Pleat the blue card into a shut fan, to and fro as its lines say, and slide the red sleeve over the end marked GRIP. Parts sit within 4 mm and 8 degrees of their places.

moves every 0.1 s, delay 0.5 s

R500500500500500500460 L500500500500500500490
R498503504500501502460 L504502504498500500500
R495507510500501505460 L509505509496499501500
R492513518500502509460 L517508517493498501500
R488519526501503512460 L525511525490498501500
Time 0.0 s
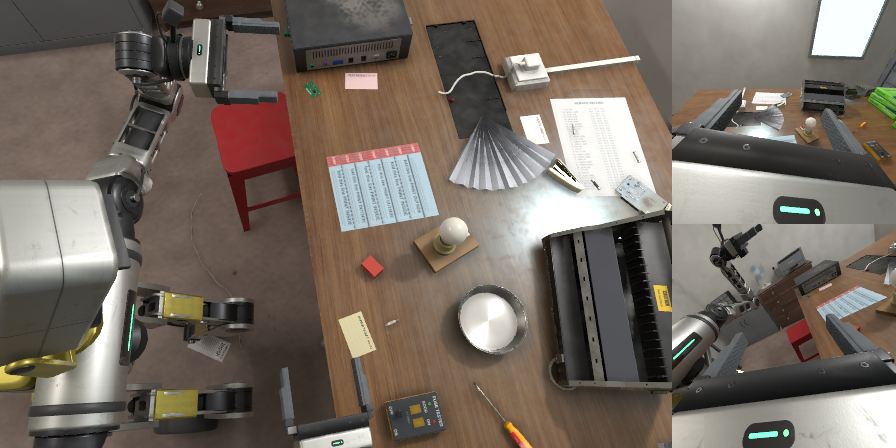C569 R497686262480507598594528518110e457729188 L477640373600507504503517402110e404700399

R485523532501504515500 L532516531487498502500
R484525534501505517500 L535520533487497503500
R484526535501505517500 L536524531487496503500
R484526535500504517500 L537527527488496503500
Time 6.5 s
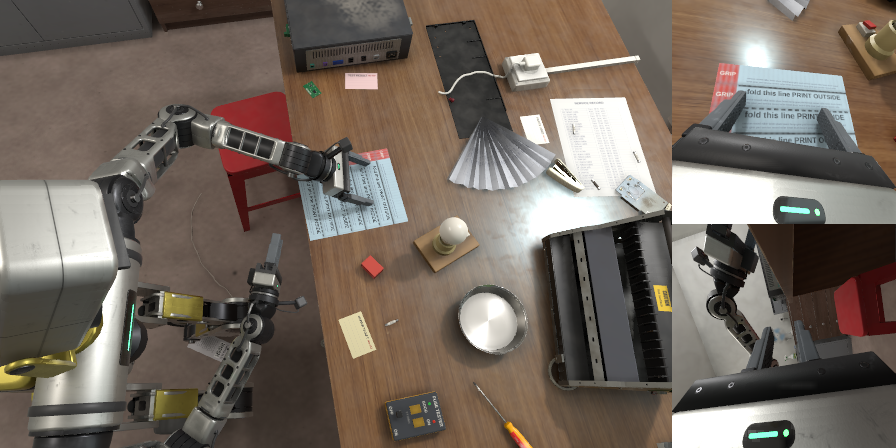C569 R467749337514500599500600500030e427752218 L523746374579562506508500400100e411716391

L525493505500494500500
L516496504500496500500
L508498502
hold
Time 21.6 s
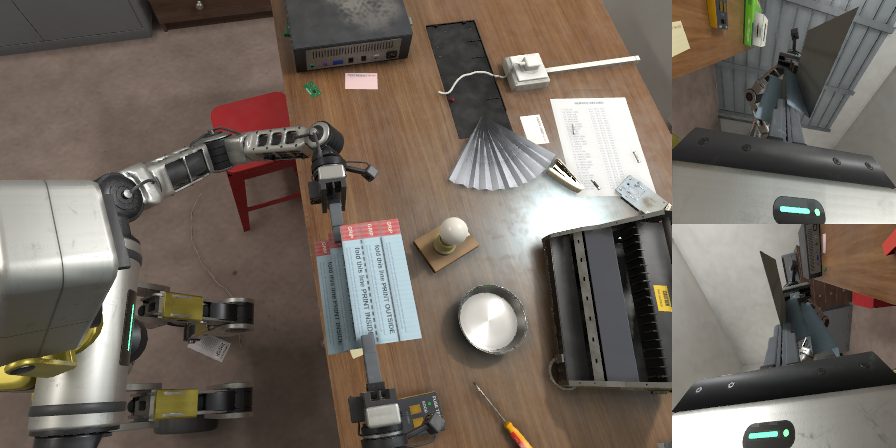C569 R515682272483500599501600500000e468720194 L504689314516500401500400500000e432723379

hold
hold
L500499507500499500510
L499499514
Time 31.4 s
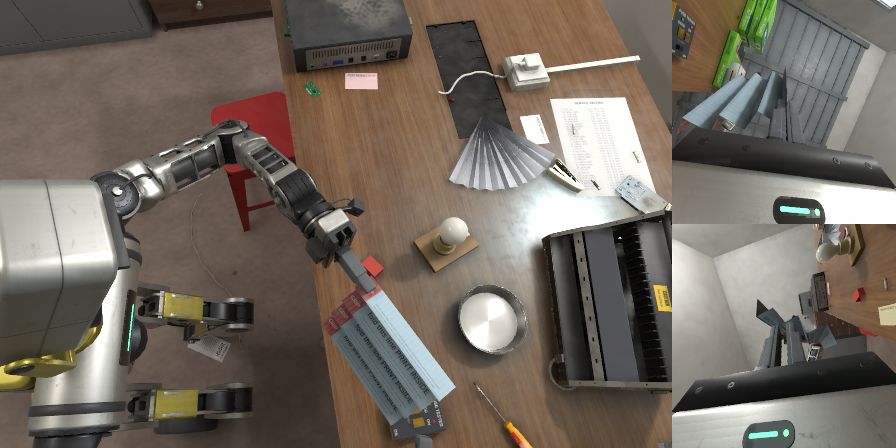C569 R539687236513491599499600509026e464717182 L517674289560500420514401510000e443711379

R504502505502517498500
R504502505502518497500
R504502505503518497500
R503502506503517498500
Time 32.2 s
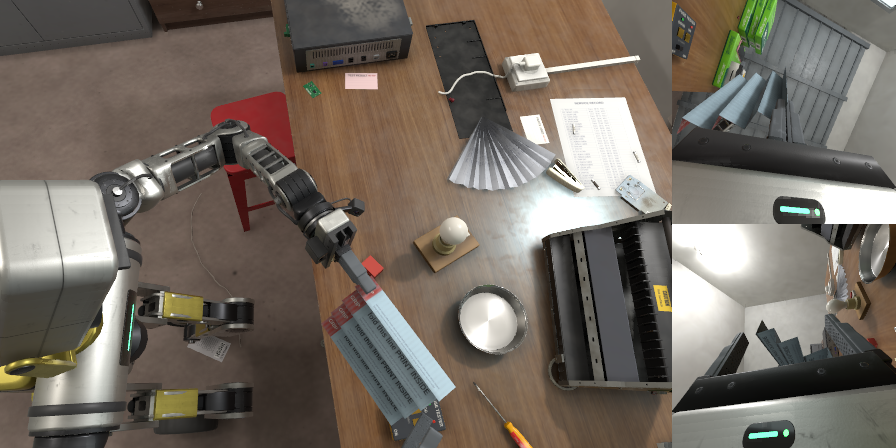C569 R542689241558482580512598513108e449732180 L517674289560500420514401510000e443711379

R477500534e491525538
R478500532500501500500e491521538
R483500525
R489500517
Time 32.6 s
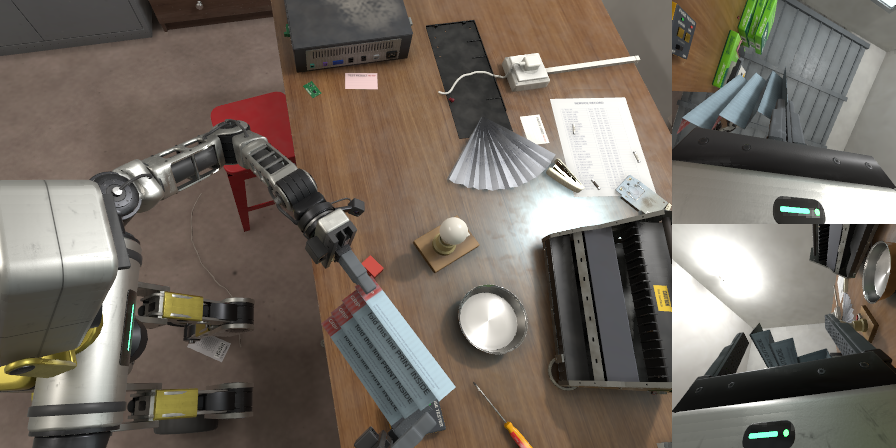C569 R539689248572478566517598513108e444736181 L517674289560500420514401510000e443711379

R496497509
R501492505
R503490503
R504490503
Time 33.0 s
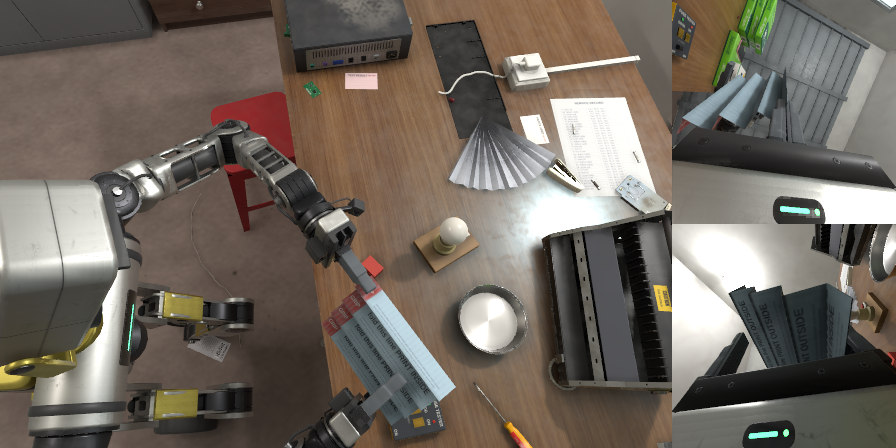C569 R530689261573478565518597514108e440745197 L517674289560500420514401510000e443711379

R503488502
R502487501500500501500 L500501500501500499500
R501486500499500501500
R500486500 L500500500501500499500
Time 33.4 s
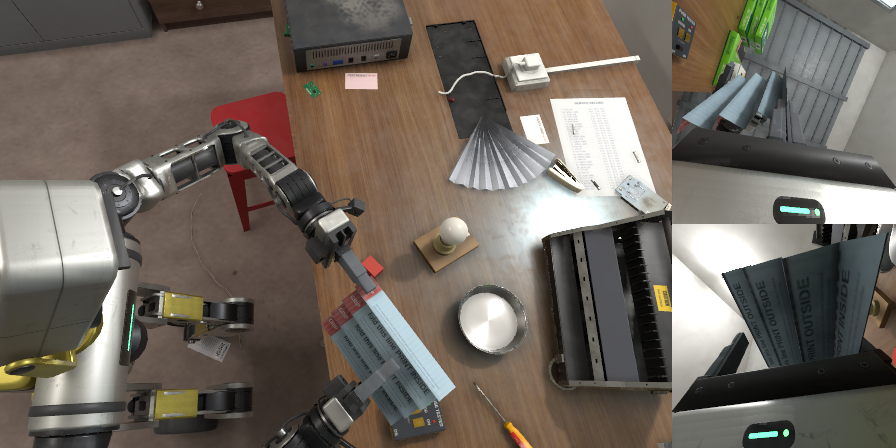C569 R529686264573478565518597513108e441745201 L517674289560500420514401510000e443711379

R500486500 L500500500501500498500
R501487501499500501500 L500500500502501498500
R508495506497500504500 L500501500504501494500
R515506510496500507500e515491505 L499500500507500490500
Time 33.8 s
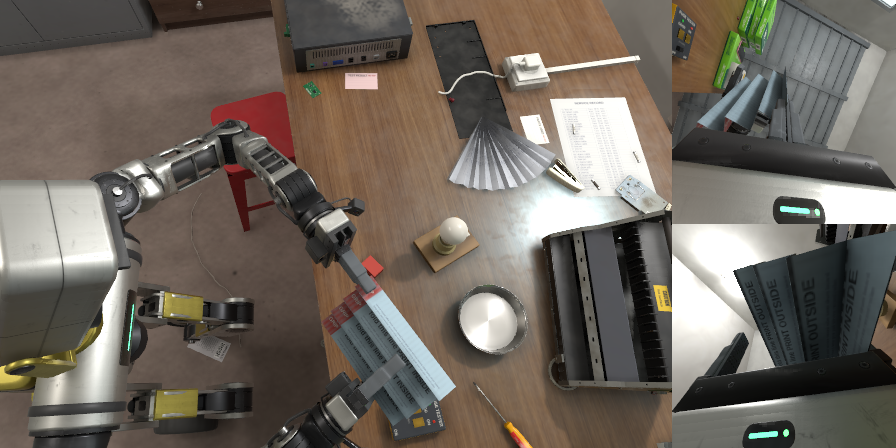C569 R530681265573479565517598513108e446744204 L517674289560500420513401509000e443711379

R518510513495500508500 L499501500509500488500
R518510513494500508500 L500500499510500487500
R518508513494500508500 L500500500510500487500
R517507512494500508500 L500500500509500487500
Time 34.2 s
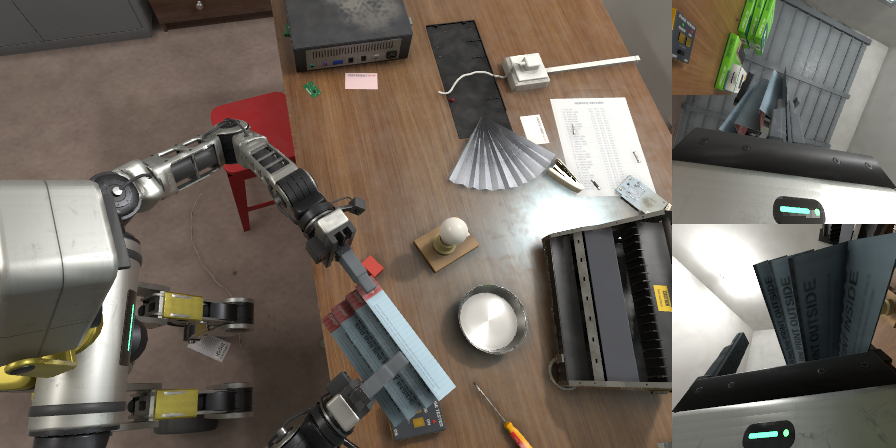C569 R531676266574482565514598510108e451741206 L517674289559500419507400506000e443711380

R516506511494500508500 L500500500509501487500
R515505511495500508500 L500500500509501487500
R510502506497500505500 L500500500506500492500
R503500502
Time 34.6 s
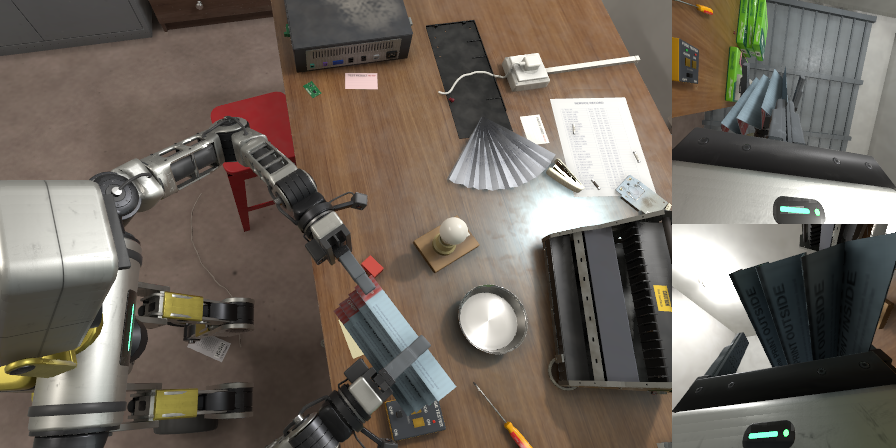C569 R539680272575497566502600502108e458736210 L517674289560500420488401491000e443710380

L499501499
hold
hold
R500500500500500500462
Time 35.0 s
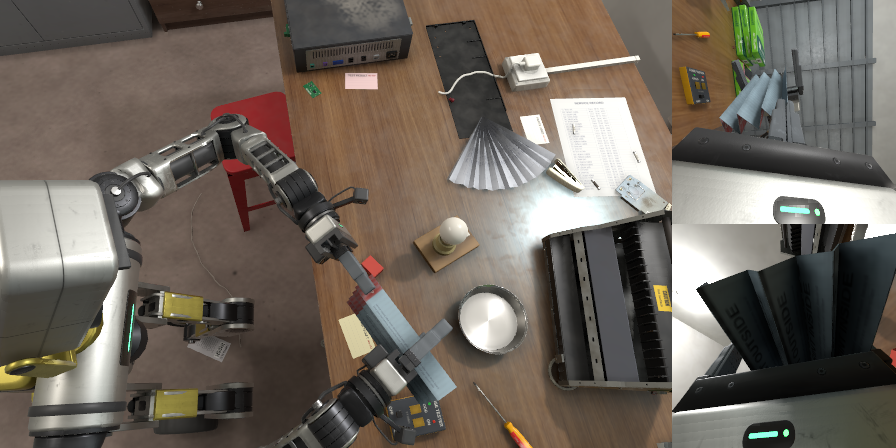C569 R545682276575509566492600494108e464731213 L517674289559500420472406479000e443708381

hold
hold
hold
hold
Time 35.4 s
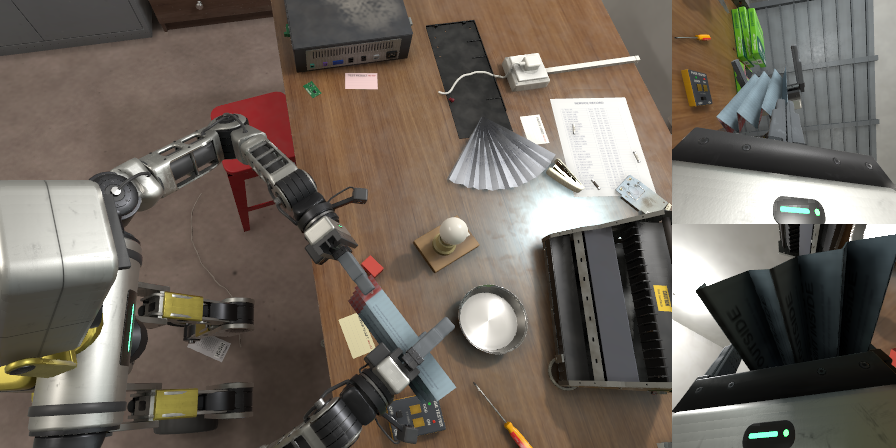C569 R545682276575510566492600494108e464731213 L517674289559500420472406479000e443709381

hold
L500500500500500500511
hold
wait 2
L499500502
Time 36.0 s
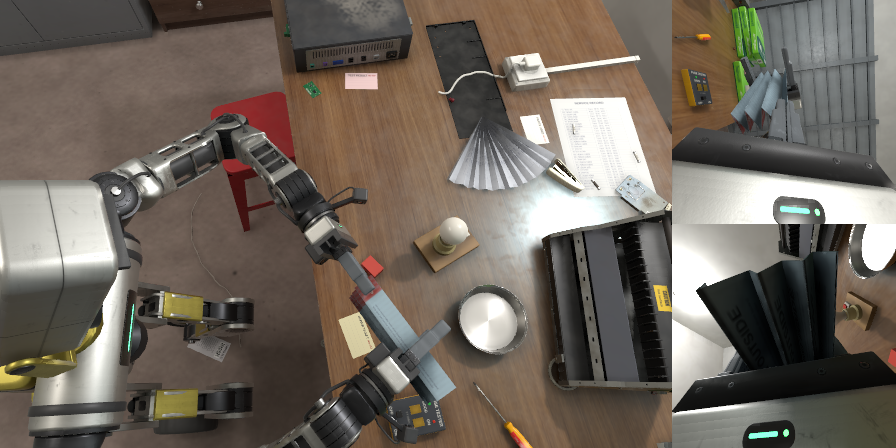C569 R545682276575510566492600494070e464731213 L517674289559500420472406479000e443709381

L496500506
L492500512
L488500518e481492517
L487499517
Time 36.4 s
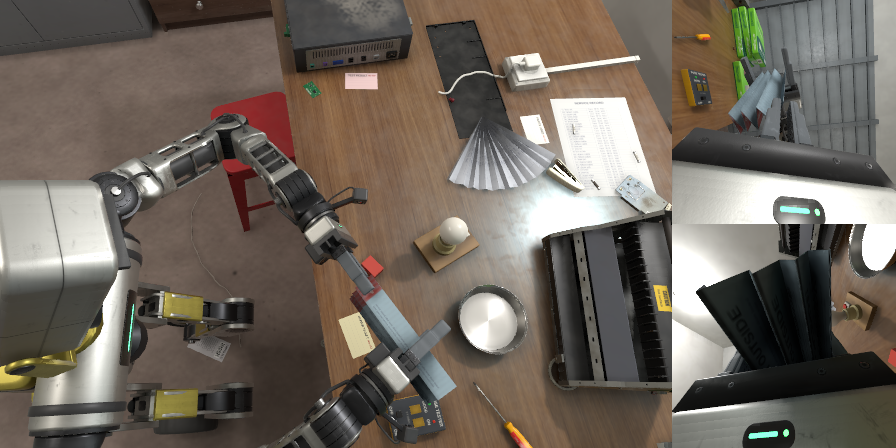C569 R545682276574510566492600494070e464731213 L517674289559500420472406479011e443709381

L492499509
L498500502
hold
hold
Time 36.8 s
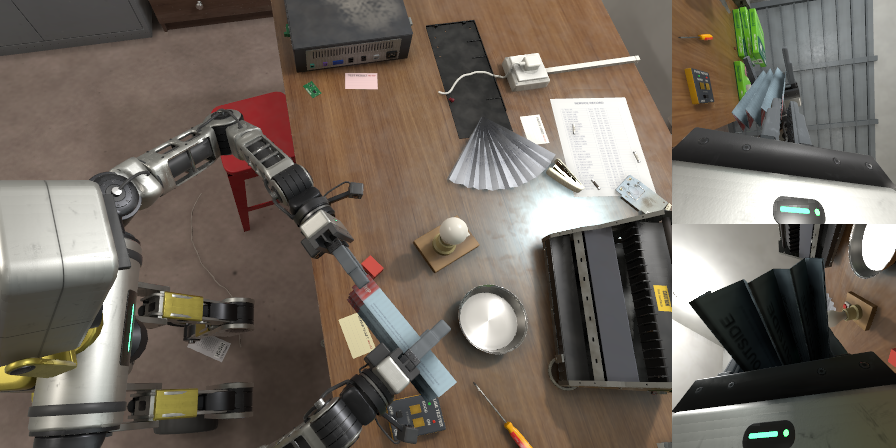C569 R545682276574510566492600494070e464731213 L513674294559500420472406479011e437707386

R500500500500500500490 L496501507503498501540
R500500500500500500490 L492503514507496503540
R499500500500500500490 L491506518510494505540
R500500500500500500490 L494511517512492507529
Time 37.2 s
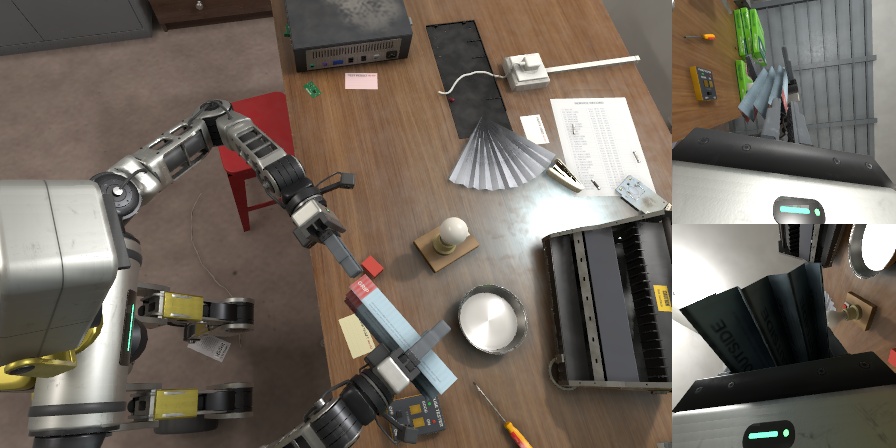C569 R545682276575510566492600494070e464731213 L511674296559500420472406479011e435706388

R500500500500500500490 L499515513513490508500
R500500500500500500490 L504519508513490508500
R500500500500500500490 L508522504513491508500
R500500499500500500490 L509522503513491508500
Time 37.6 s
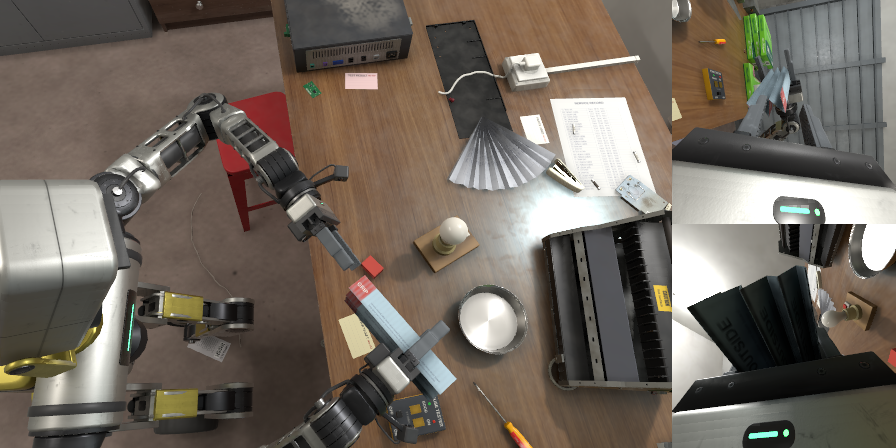C569 R545682276574510566492600494050e463731213 L509676301564510423478407469052e430701392

R499500492500500500490 L510522503513490507500
R498500482500500500490 L509523502514490507500
R496500470500500500490 L509523502514491508500
R494500460500500500490 L509522503513491508500
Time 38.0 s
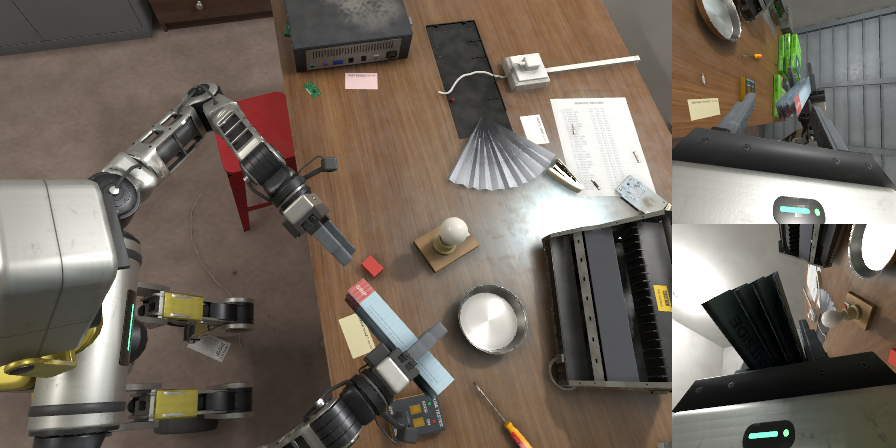C569 R545682276575510566492600494041e463731213 L510684305571532437495414450075e432698392

R493500454500500500490 L509523504513490508500
R493500453500500500490 L508523504514490508500
R494500454500500500493 L507523504514490508500e520494484
R495500458500500500494 L506524505513491507500
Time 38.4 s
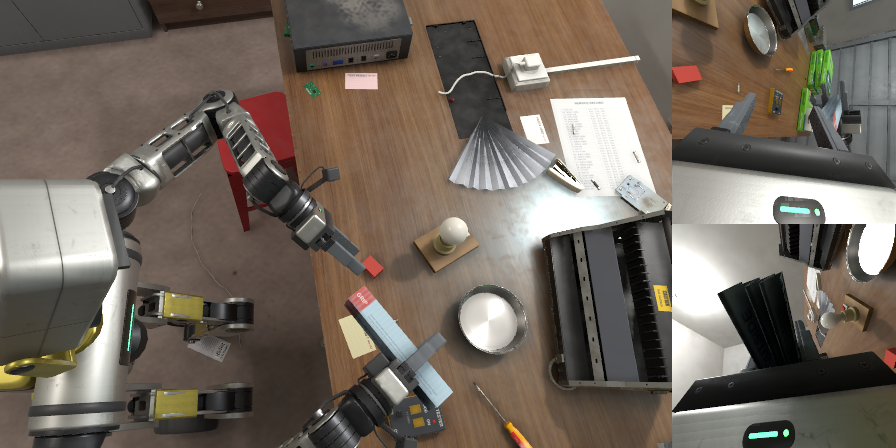C569 R544682268575510566492600494024e462731208 L514694306574551456513426434075e441698387

R496500469 L506525505513491507500
R497500480 L506525506513490508500
R499500490 L505525506514490508500
R500500497 L504527507514491508500
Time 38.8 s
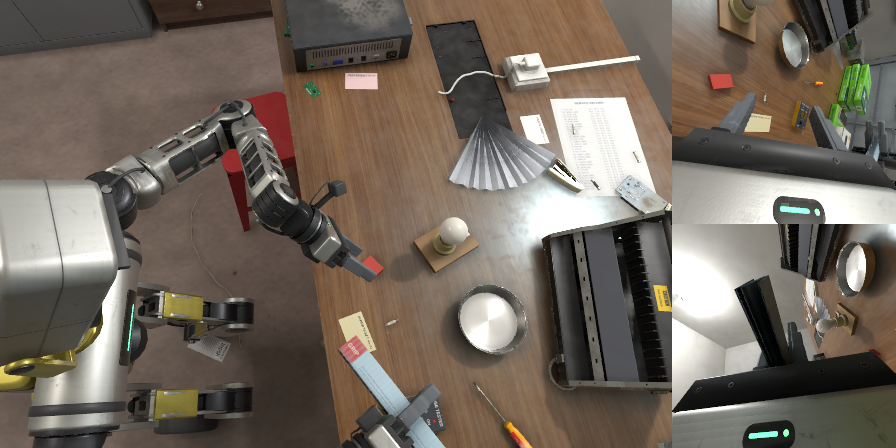C569 R542682248575509566492600494005e457732194 L517704308571567479532443424075e450696380

L503527508513491507500
R500500500 L502528508513490507500e512496483
L502529507513490508500e513488483
L502528507513491508500e513486482
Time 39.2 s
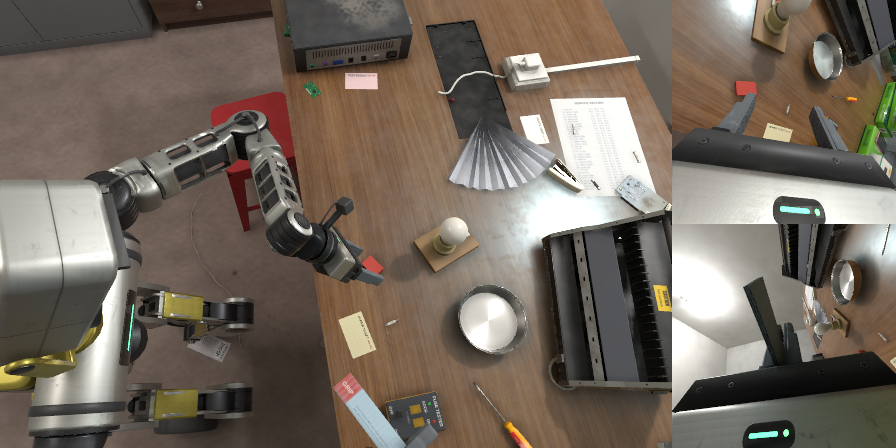C569 R540682238575510566492600494003e455732189 L520713311565576500547460421075e456696374

L501523507511493506500e511488483
L501517506508494504500e508490487
L501509503504497503500e504495493
Le501499498
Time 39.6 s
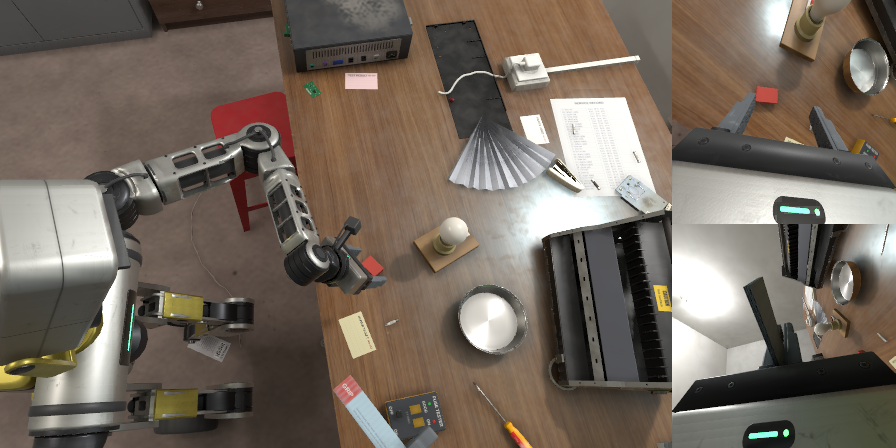C569 R541682238575510566492600494003e454732188 L521727314552581528563486424075e463694364

L499500500500500500500
hold
hold
L502507502
